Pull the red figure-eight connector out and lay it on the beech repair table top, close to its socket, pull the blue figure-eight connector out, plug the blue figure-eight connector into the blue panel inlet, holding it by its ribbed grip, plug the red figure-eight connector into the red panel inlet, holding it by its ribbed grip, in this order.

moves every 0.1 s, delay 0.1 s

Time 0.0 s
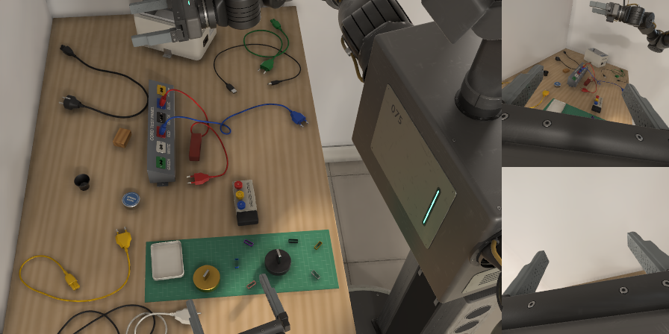C556 R446705474402507483484518597110e552724534 L492727344466507594594497534110e569744253

hold
R500501500
R497504499500500499500
R493510499500499497500e494501499
R488517497501498495500e491502499
R484526496502497492500e486505496
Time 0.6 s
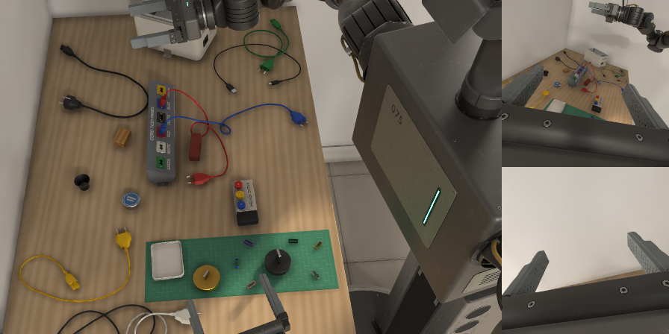C556 R444708474402509482484518597110e550725534 L492727344466507594594497534110e569744253

R481534495502496490500e483504495
R479542493502496488500e481504495
R478548492503495486500e478502495
R478553492505494485500e474500493
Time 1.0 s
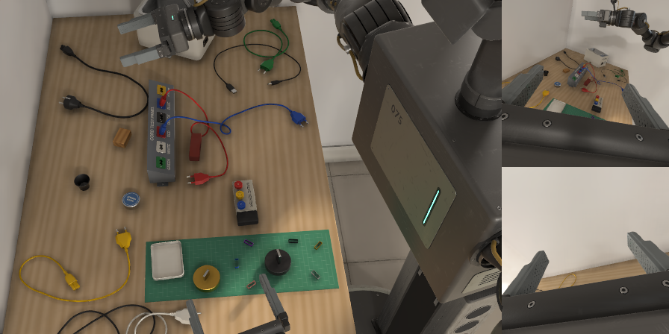C556 R436722471405523478482518597110e542727532 L492726344466507594594497534110e569744253

R479559492506493483500e472500493
R481564494506493480500e470498493
R485565497506493479500e469495492
R490566501508494478500
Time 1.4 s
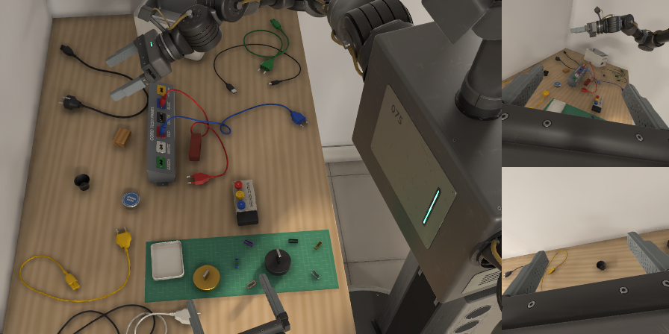C556 R428745468416546472477516596110e531727529 L492727344466507594594497534110e569744253

R496564507509494477500
R501561514509495476500e471487493
R506556522509497476500e473484494
R511551530510499477500e475483495
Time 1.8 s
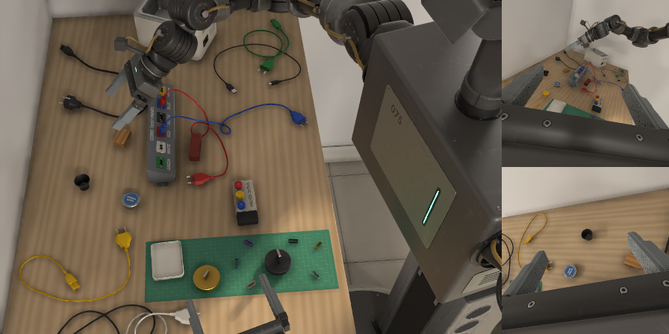C556 R426770472437573473474513596110e520723526 L492727344466507594594497534110e569744253

R514544536510500477500e477483495
R518536541509502478500e479483495
R520527543508503479500e482482496
R522520544508504481500e485484497
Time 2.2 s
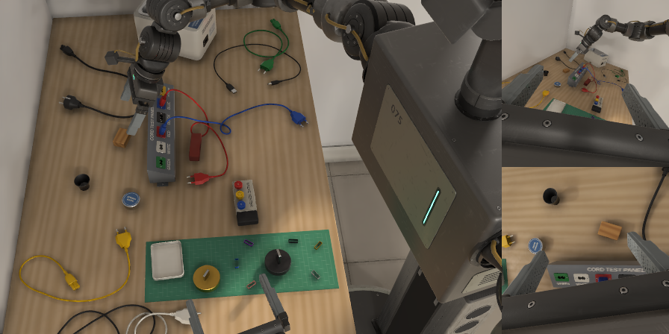C556 R432787486462591484478508597110e512716525 L492727344466507594594497534110e569744253

R522514543508505482500e487484497
R521509540507506484500e489486497
R520504536506506487500e491488498
R518502531505506489500e494490499
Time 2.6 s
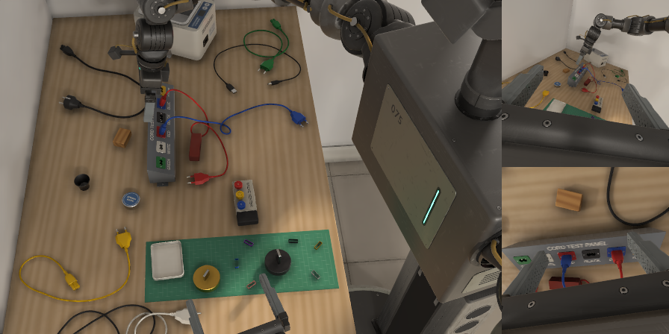C556 R441792503483598494486503599110e508710524 L492727344466507594594497534110e569744253

R515500525503505491500e495492499
R511499518502504493500e497494499
R507499511
R503500505501501498500
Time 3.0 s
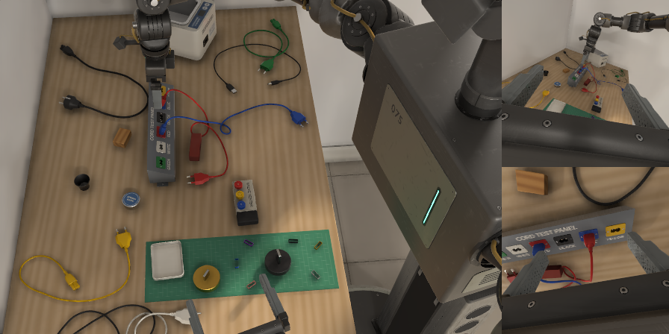C556 R446792512494600499493501600110e507708524 L492727344466507594594497534110e569744253

R501500501
hold
hold
hold
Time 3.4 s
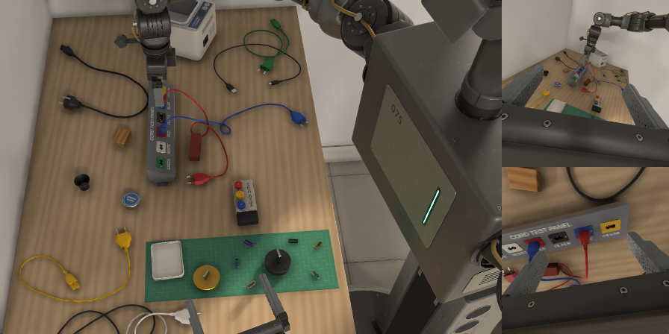C556 R446792512495600499494500600110e507708524 L492727344466507594594497534110e569744253

R500507500501500500460
R499514499501500500460
R498521498501500500460
R498523498500500501460
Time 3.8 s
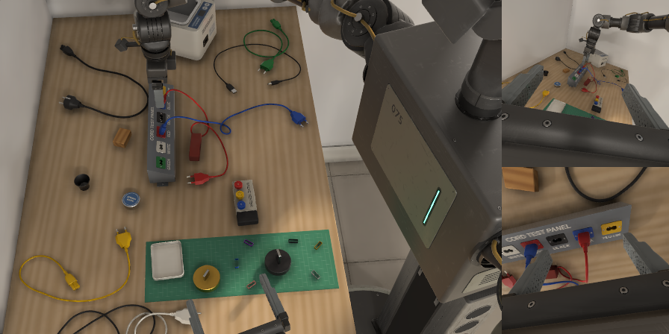C556 R446797512495600500493499600084e506710522 L492727344466507594594497534110e569744253

R499520499500500501460
R500516499500500500468
R500513500
R500511500
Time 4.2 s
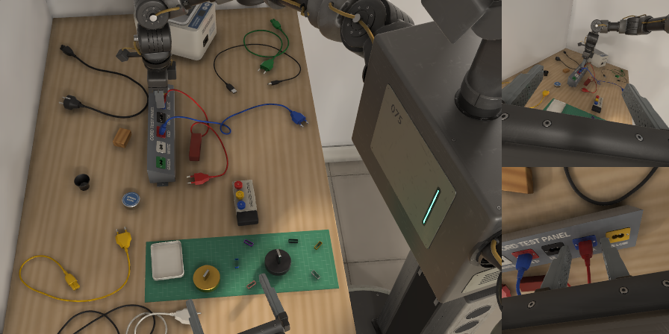C556 R446804512495600500494499600038e505714520 L492727344466507594594497534110e569744253

R500506500
hold
R501500500
R501500500500500501462
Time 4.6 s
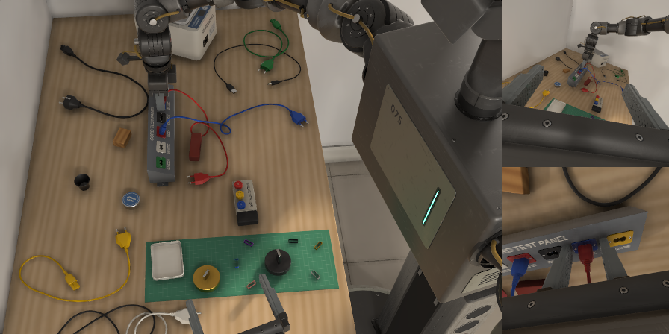C556 R446806512495600500494499600038e505714520 L492727344466507594594497534110e569744253

hold
R500500500500500500500
hold
hold
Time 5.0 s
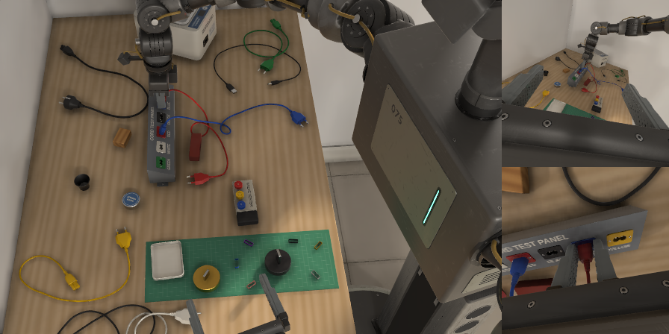C556 R446806512495600500494499600019e505714520 L492727344466507594594497534110e569744253

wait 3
R501496500
R503491500500500499500
R505488501
R507484500500500500500
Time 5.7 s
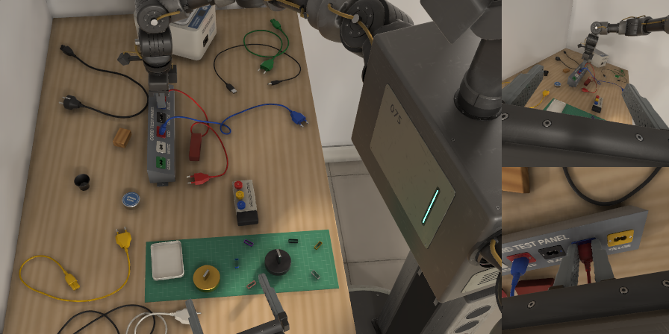C556 R446806512496600500493500600019e505714521 L492727345466507594594497534110e569744253

R509479500
R510477500501500501500
R507484500
hold
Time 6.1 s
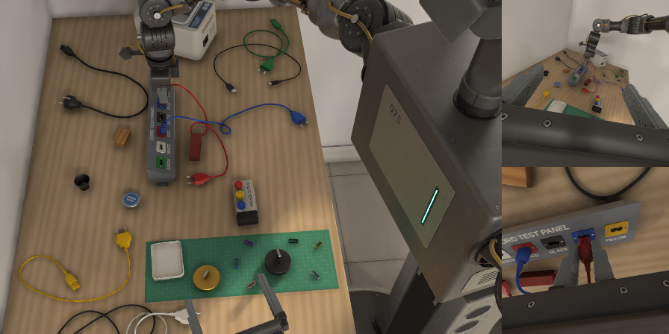C556 R449799512494600501493499600019e508710524 L493726344466507594594498534110e569744254

hold
R498502501
hold
hold
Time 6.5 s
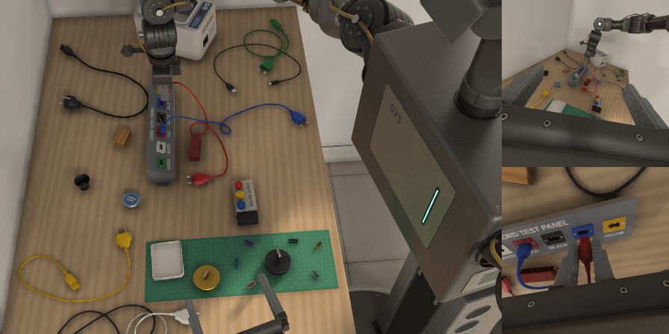C556 R449799512495600501493499600019e508710524 L492727344466507594594497534110e569744254

R503500502500501504500
R504502505500502507500
R507504510501503512500
R509505512501504515500
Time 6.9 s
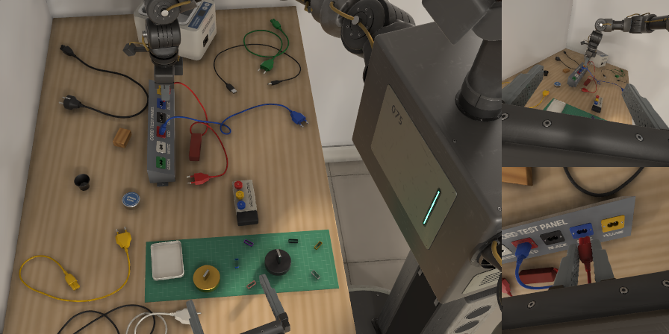C556 R450800513489599501495498600019e513707528 L492727344466507594594497534110e569744253

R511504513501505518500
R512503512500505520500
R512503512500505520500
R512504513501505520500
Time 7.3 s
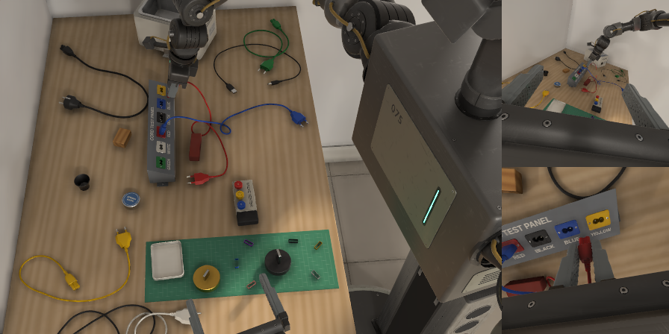C556 R454801518466594504503496600019e524696535 L493727344466507594594497534110e569744253

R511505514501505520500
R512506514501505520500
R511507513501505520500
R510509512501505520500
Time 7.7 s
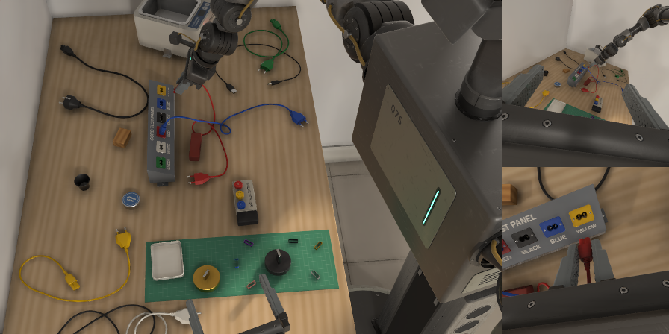C556 R458804523443582509510497599019e527693537 L492727344466507594594497534110e569744253

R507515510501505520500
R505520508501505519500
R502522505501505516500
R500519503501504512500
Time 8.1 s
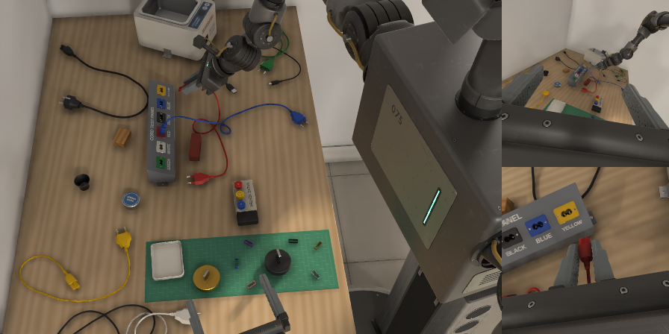C556 R461809527426565514518499598019e530707535 L492727344466507594594497534110e569744253

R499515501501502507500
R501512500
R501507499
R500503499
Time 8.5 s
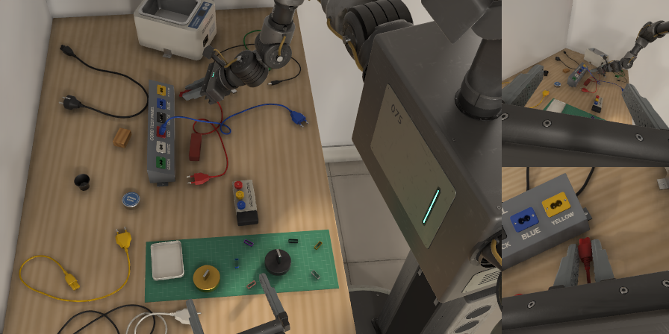C556 R461815527421559516520500598019e531716534 L492727344466507594594497534110e569744253

hold
hold
R500502500500500500519
hold
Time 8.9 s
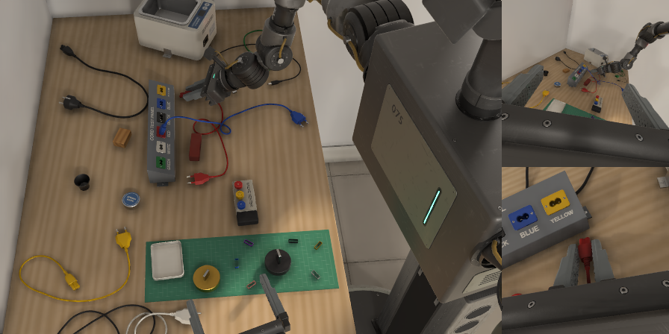C556 R461815527420558517521500598019e532716533 L492727344466507594594497534110e569744254

hold
hold
hold
hold
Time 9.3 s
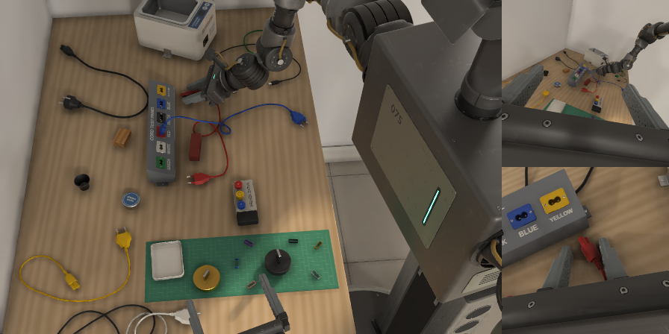C556 R461816527420558517520500598038e532716533 L492727344466507594594497534110e569744253

hold
hold
hold
hold
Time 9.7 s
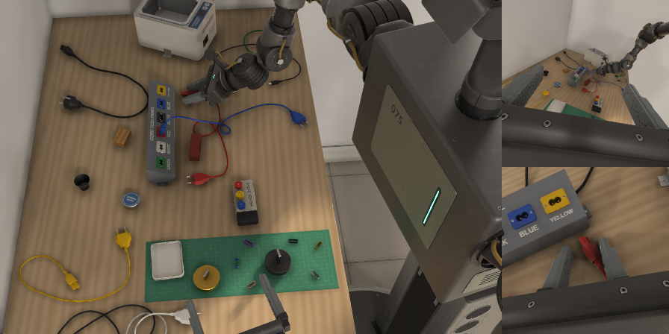C556 R461816527420558517520500598038e531716533 L492727344466507594594497534110e569744253

R501489499500499498500
R502477499500498497500
R503461499500497495500
R504453496499496494500
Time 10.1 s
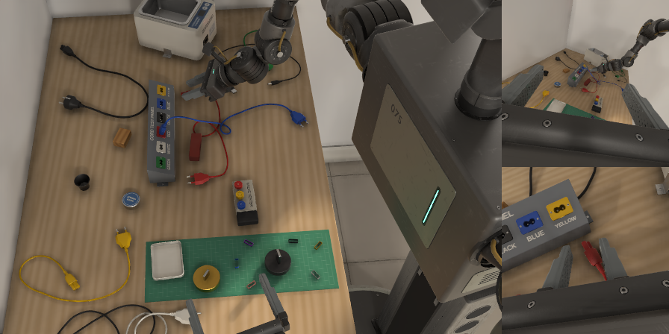C556 R462808527422561515518499598038e530707536 L492727344466507594594497534110e569744254

R501447490499495492500
R498450480499493490500
R491465464499492488500
R485481450499492487500
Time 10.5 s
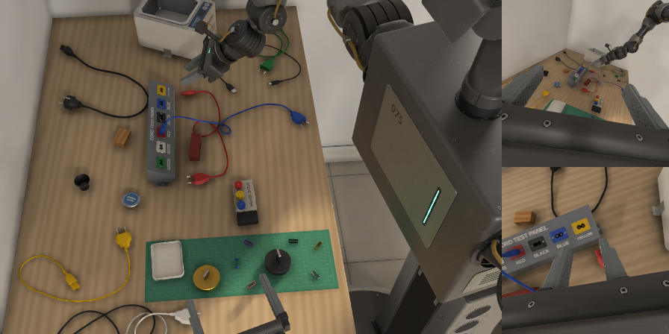C556 R461790520430570508510498599038e528683537 L492727344466507594594497534110e569744254

R481493443499492486500
R480497442499491486500
R482500446499492488500
R484501452499493489500
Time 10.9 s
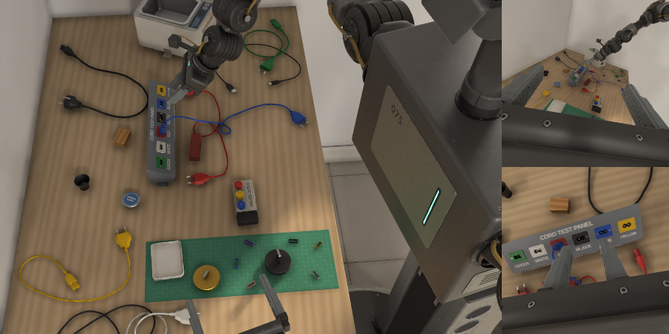C556 R453788498442582500498499600038e526690536 L492727344466507594594497534110e569744253

R488504466499495492500
R491507481500497495500
R496507492
hold
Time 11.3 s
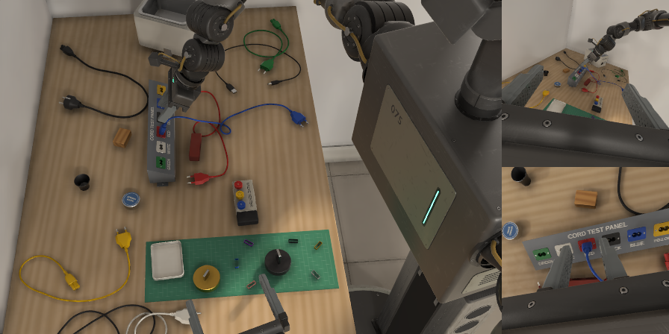C556 R449790488449586497494500600038e522702534 L492727344466507594594497534110e569744253

hold
hold
hold
R499509500
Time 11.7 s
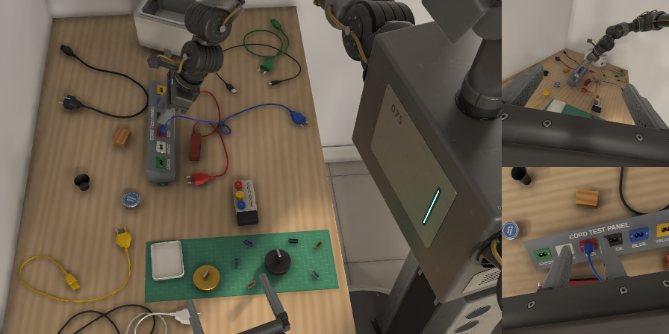C556 R449790488449586497494499600038e522702534 L492727344466507594594497534110e569744253

R498517500
R497526500
R497527501
R498524500
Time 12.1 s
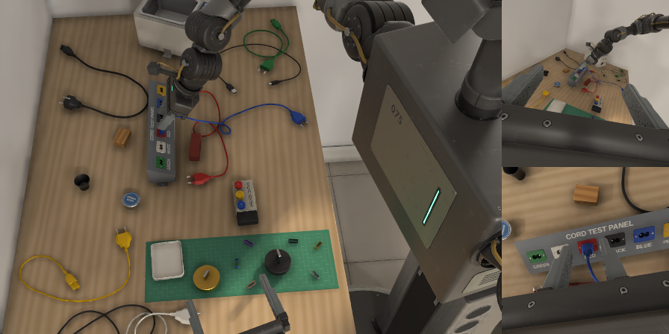C556 R448798488449586497493500600038e521708532 L492727344466507594594497534110e569744253

R500519500
R501515500
R501513500
hold
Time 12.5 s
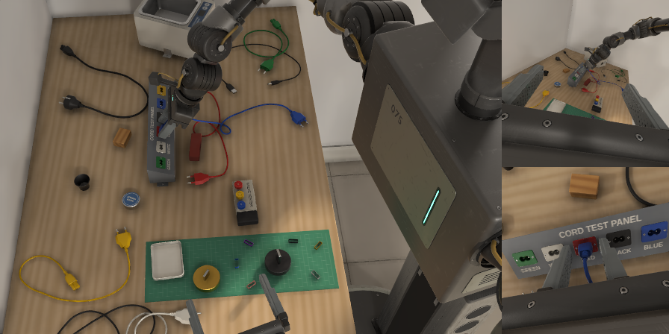C556 R448805488449586497494500600038e521713531 L492727344466507594594497534110e569744253

R500503500
hold
R500500500500500500462
hold
hold
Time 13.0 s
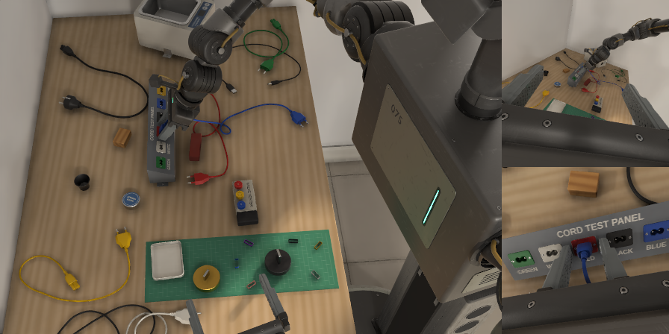C556 R448806488449586497494499600036e521713530 L492727344466507594594497534110e569744253

hold
hold
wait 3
R502496501
R504492501
